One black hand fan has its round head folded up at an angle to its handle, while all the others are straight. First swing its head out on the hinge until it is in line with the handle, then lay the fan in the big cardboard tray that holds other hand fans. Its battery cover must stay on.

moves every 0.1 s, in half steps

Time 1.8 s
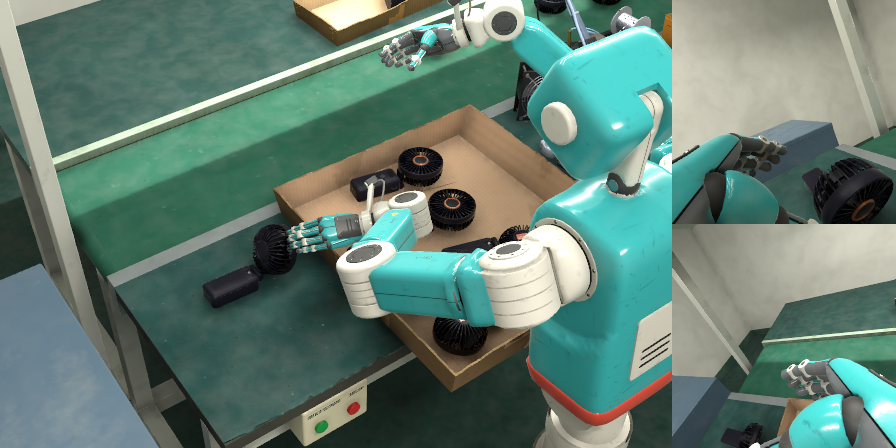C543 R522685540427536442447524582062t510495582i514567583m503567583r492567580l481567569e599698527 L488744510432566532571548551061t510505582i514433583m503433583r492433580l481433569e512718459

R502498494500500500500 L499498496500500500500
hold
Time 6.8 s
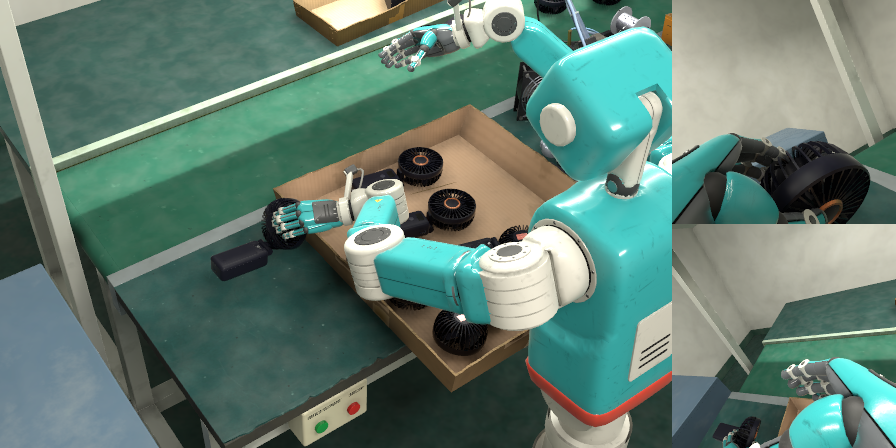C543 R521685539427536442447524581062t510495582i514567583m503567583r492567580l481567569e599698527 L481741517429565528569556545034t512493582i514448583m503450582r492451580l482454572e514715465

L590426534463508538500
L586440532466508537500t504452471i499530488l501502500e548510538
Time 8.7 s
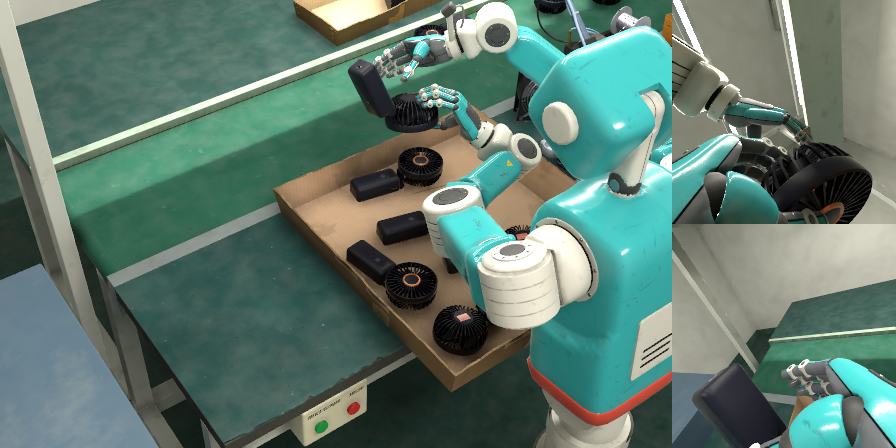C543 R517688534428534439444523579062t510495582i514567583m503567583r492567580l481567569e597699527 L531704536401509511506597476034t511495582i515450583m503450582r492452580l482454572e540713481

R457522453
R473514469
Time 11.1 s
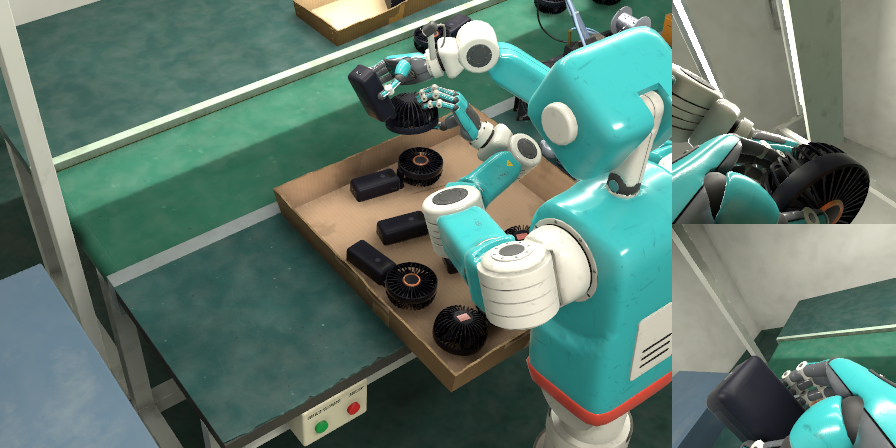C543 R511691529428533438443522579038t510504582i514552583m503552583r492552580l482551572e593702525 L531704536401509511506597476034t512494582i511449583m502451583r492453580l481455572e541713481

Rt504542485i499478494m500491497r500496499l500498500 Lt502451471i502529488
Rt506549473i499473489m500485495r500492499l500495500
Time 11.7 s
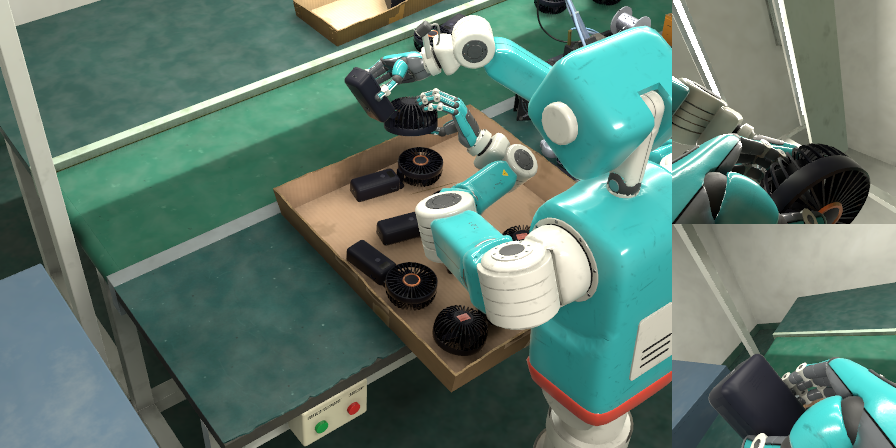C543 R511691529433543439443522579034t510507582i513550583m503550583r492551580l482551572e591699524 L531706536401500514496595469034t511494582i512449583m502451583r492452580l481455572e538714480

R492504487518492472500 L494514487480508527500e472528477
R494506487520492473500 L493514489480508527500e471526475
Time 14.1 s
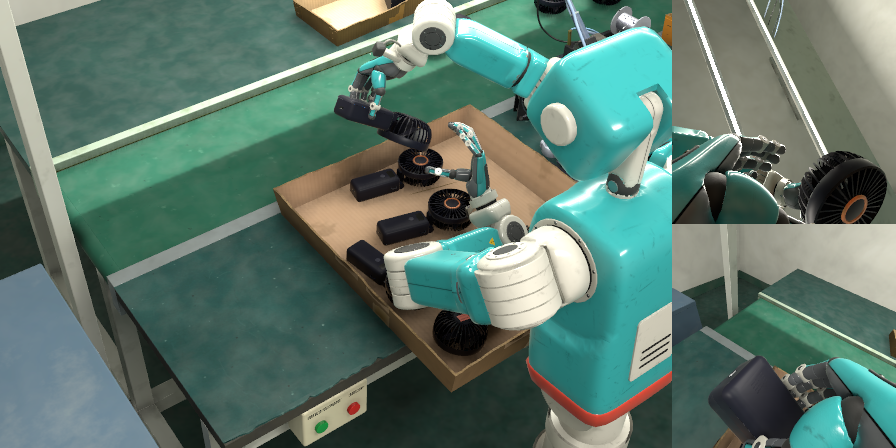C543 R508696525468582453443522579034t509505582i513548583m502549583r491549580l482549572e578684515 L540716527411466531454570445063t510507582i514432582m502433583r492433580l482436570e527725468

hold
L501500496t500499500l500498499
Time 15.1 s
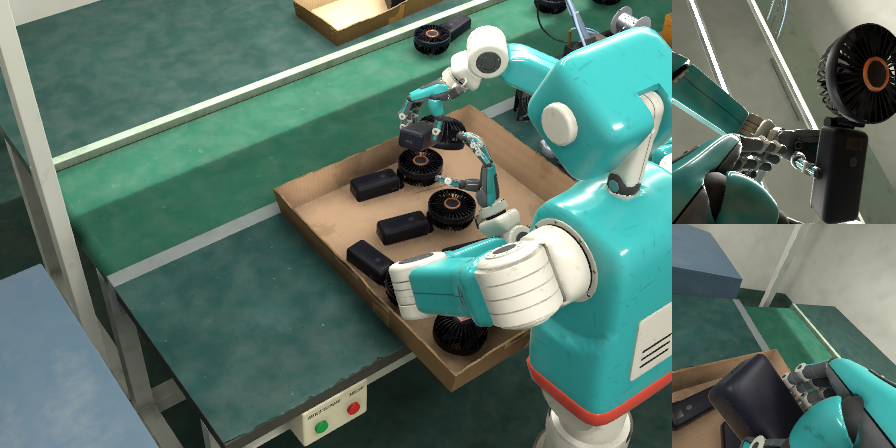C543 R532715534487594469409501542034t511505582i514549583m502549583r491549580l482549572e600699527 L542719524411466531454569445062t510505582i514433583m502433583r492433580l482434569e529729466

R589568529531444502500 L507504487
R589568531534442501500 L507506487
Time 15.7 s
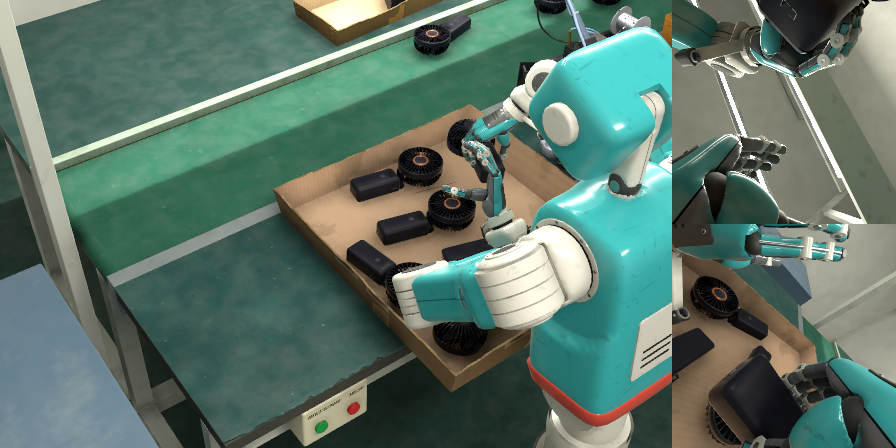C543 R561738546495600498402494480034t510505582i514548583m502549583r491549580l482549572e624709526 L545721521411466531454569445062t510505582i514433583m502433583r492433580l482434569e530731464

R578580525529450502500 L503502491e503508492
R565590521525458502500
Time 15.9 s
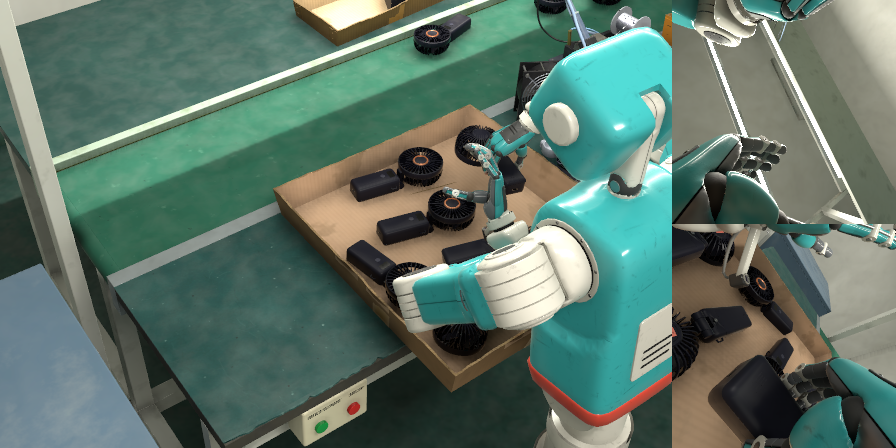C543 R569747549493600506407496463034t510505582i514548583m502549583r491549580l482549572e629712524 L545721520411466531454569445062t510505582i514433583m502433583r492433580l482434569e530732463

R540586512516472502500
R518574504509486499500
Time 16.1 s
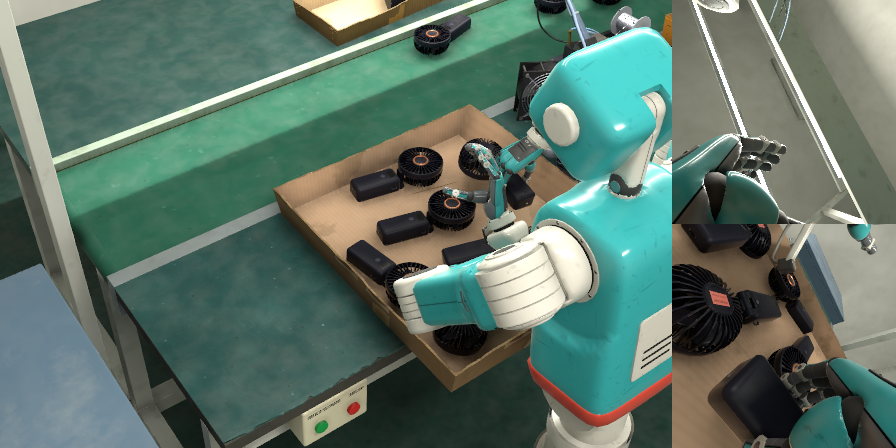C543 R573756550492599510411498455034t510505582i514548583m502549583r491549580l482549572e630715523 L545721521411466531454569445062t510505582i514433583m502433583r492433580l482434569e531732463

R505556498
R501542496
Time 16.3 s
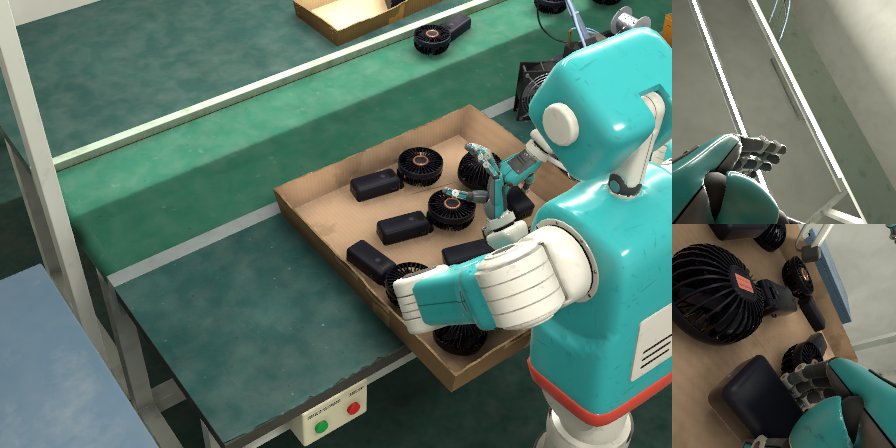C543 R573762550493599511411498454034t510505582i514548583m502549583r491549580l482549572e629717522 L545721521411466531454569445062t510505582i514433583m502433583r492433580l482434569e531732463

R499528496 L499498496
R499518497
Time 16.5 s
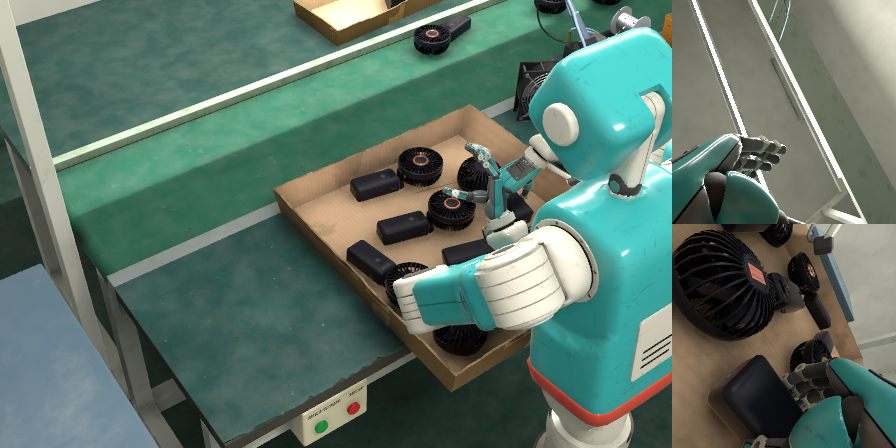C543 R573765550493599511411498454034t510505582i514548583m502549583r491549580l482549572e628719521 L545721520411466531454569445062t510505582i514433583m502433583r492433580l482434569e530732463

R501510496
R499502496
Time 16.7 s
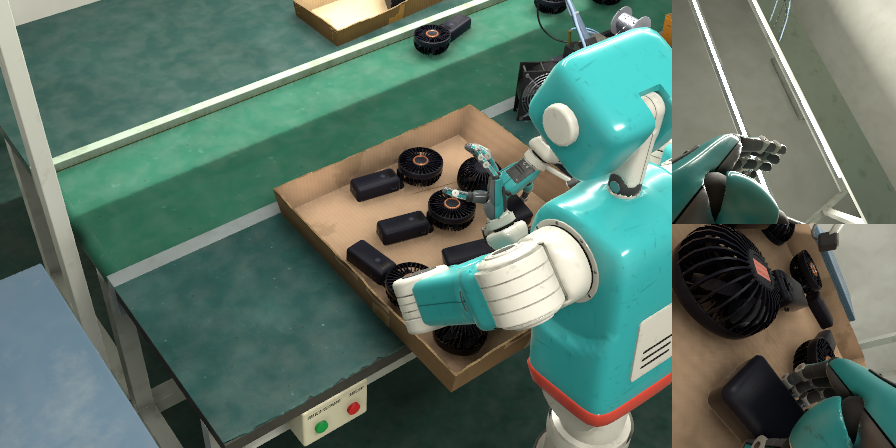C543 R573766550492599511411498454034t509505582i514548583m502549583r491549580l482549572e627719521 L545721520411466531454569445062t510505582i514433583m502433583r492433580l482434569e530732463

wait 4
L499500497
L496500499
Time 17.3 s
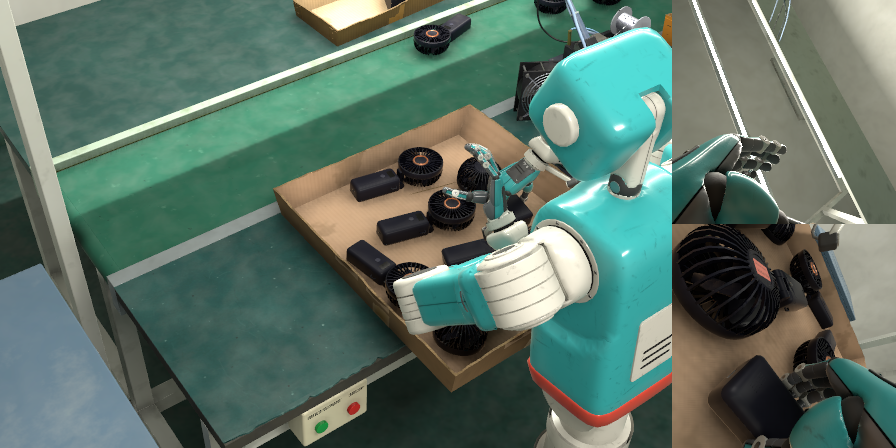C543 R573766550493599511411499454034t510505582i514548583m502549583r491549580l482549572e627719521 L545721520411466531454569445062t510505582i514433583m502433583r492433580l482434569e530732463

hold
hold
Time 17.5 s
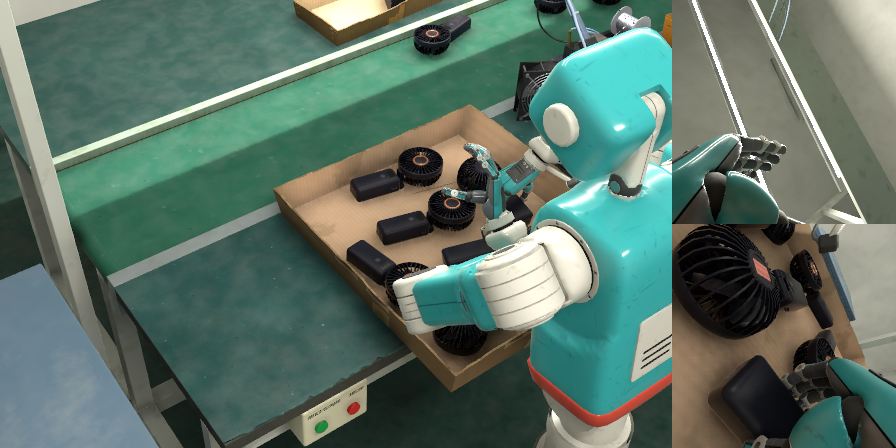C543 R573766550493599511411499454034t510505582i514548583m502549583r491549580l482549572e627719521 L544721521411466531454569445062t510505582i514433583m502433583r492433580l482434569e530732463

hold
R501498496t500532492i499486496m501493498r501496499l500499500
R501496496t501500500i500499500m500499500r500499500l500500501
R499496496t500498500i500502500m500502500r500502500l500502500
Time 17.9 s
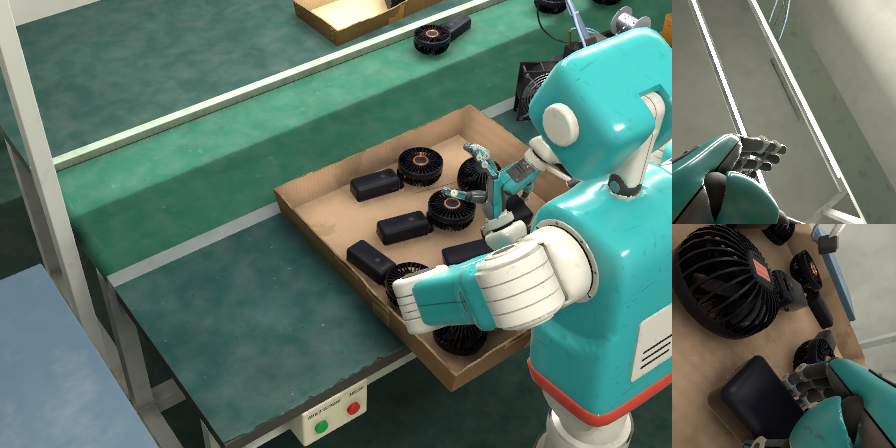C543 R573766550493599511411499454037t510503582i514549583m502550583r491550580l482550573e627719521 L544721521411466531454569445062t510505582i514433583m502433583r492433580l482434569e530732463

R499494497t500496499i501504500m500504500r500504500l500504500
R499492497t500493499i500510500m500510500r500510500l500509499
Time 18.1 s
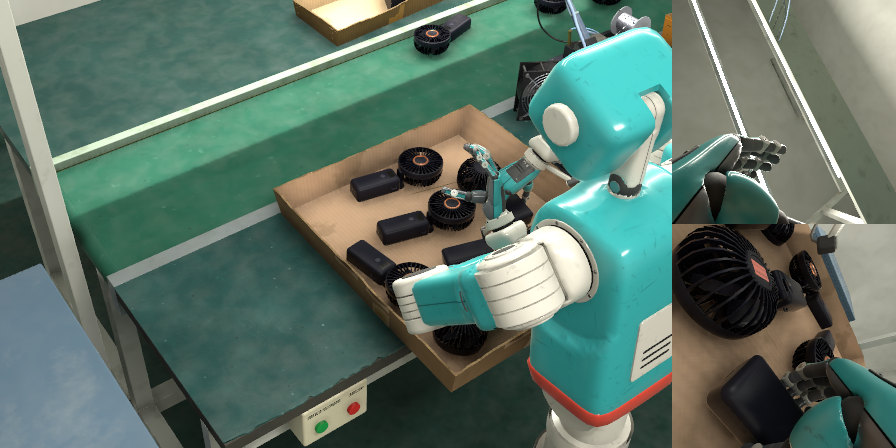C543 R573765550493599511411499454042t510501582i514552583m502552583r491553580l482553573e627719521 L544721521411466531454569445062t510505582i514433583m502433583r492433580l482434569e530732463

R499488496t500491499i500515500m500513500r500513500l500511498
R499470496t500497500i500509500m500509499r500509500
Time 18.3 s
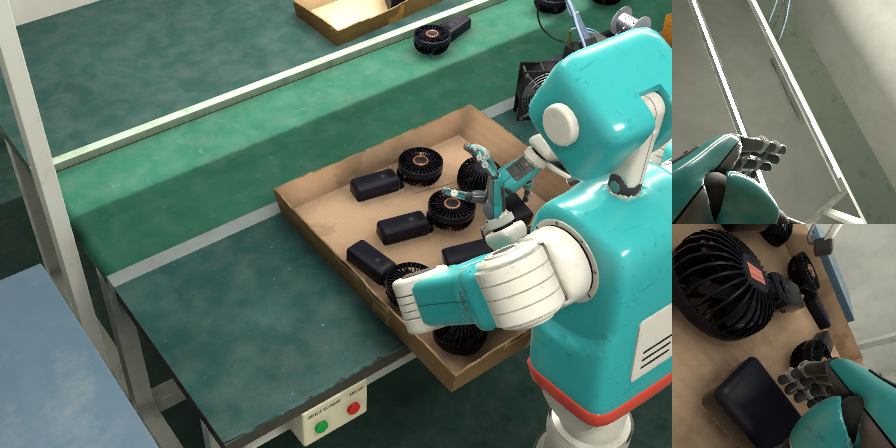C543 R573764550493599511411499454057t510495581i514562583m502561583r491562580l482560571e627719521 L544721521411466531454569445062t510505582i514433583m502433583r492433580l482434569e530732463

R501448496t500502501
R501422496l500502499e513466511
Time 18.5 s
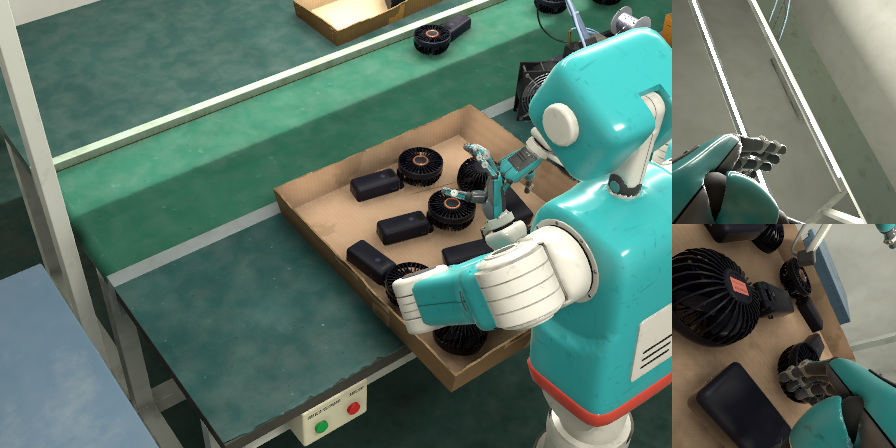C543 R573758550493599511411499454057t510496582i514563583m502563582r491563580l482562571e629717522 L544721521411466531454569445062t510505582i514433583m502433583r492433580l482434569e530732463

R501404496t500503501e512458515
R499398497
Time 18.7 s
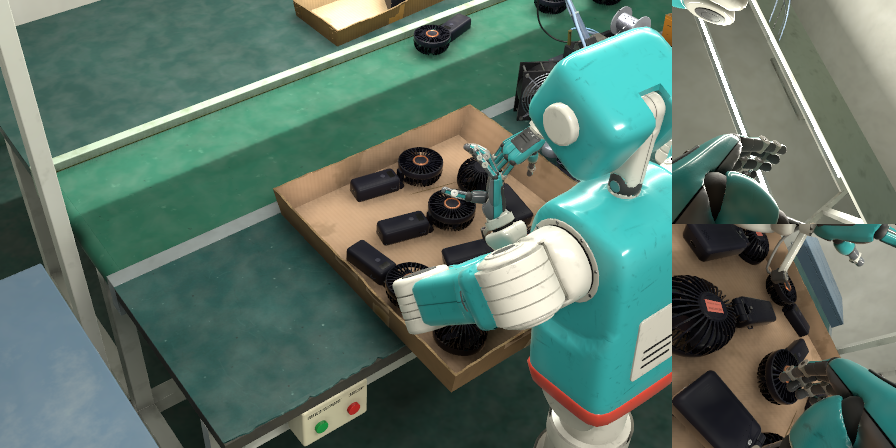C543 R573747550493599512411499454055t510498582i514563583m502563582r491563580l482563570e631712523 L544721521411466531454569445062t510505582i514433583m502433583r492433580l482434569e530732463

R499408497
R499444496l500499501
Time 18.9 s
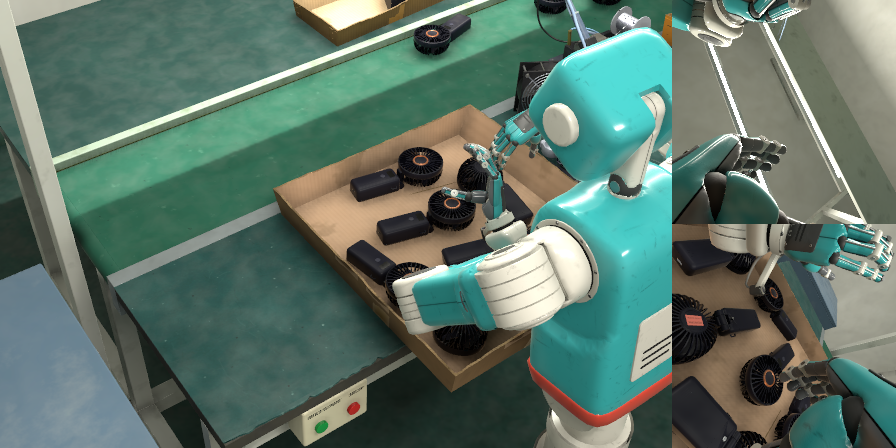C543 R573738550493599511411499454054t510499582i514563583m502563582r491563580l482563570e631709524 L544721521411466531454569445062t510505582i514433583m502433583r492433580l482434569e530732463

R501480496
Rl500501500
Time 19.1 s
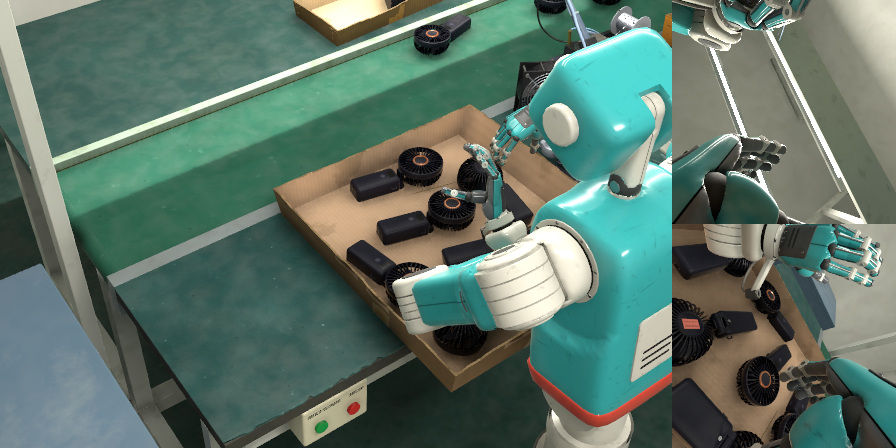C543 R573737550493599511411499454054t510499582i514563583m502563582r491563580l482563571e631708525 L544721521411466531454569445062t510505582i514433583m502433583r492433580l482434569e530732463

Rl500501500
hold
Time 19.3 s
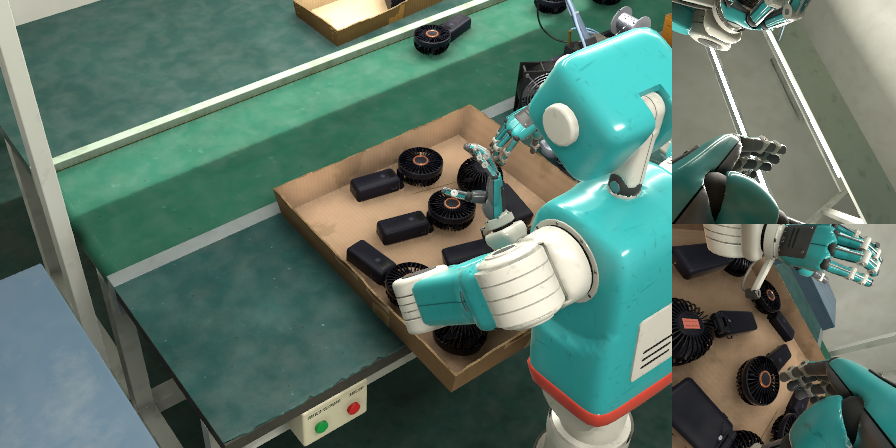C543 R573737550493599511411499454054t510499582i514563583m502563582r491563580l481564570e631708525 L544721521411466531454569445062t510505582i514433583m502433583r492433580l482434569e530732463

R499498496
hold
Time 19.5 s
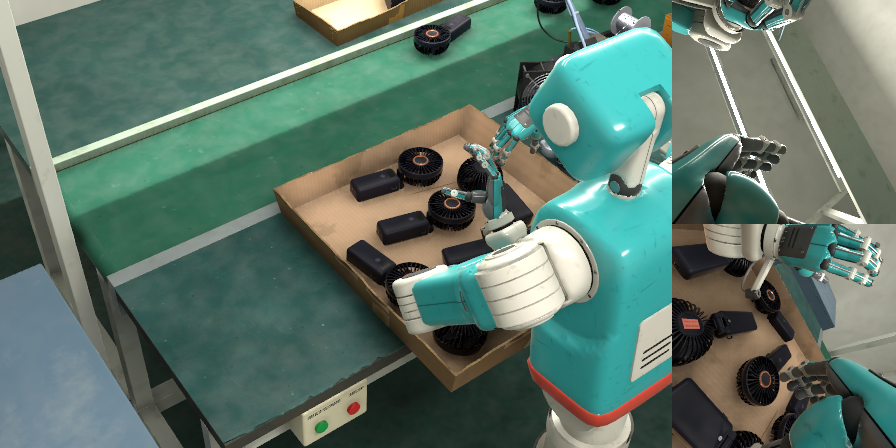C543 R573737550493599511411499454054t510499582i514563583m502563582r491563580l481564570e631708525 L544721521411466531454569445062t510505582i514433583m502433583r492433580l482434569e530732463

hold
hold
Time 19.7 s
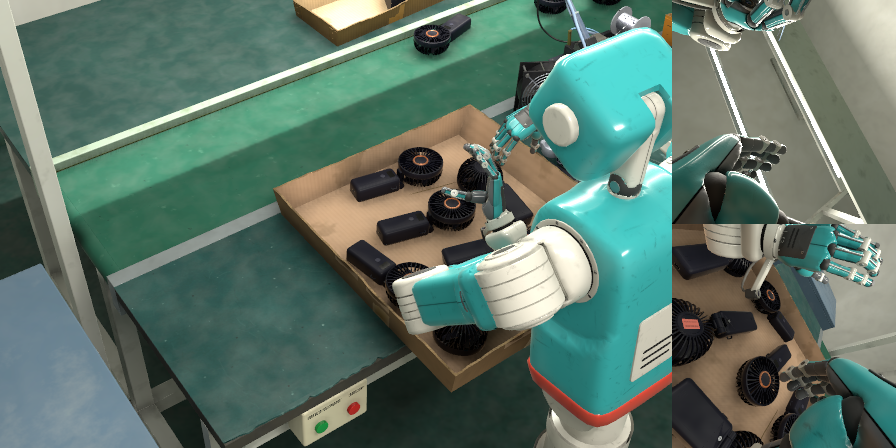C543 R573737550493599511411499454054t510499582i514563583m502563582r491563580l481564570e632708525 L544721521411466531454569445062t510505582i514433583m502433583r492433580l482434569e530732463

done
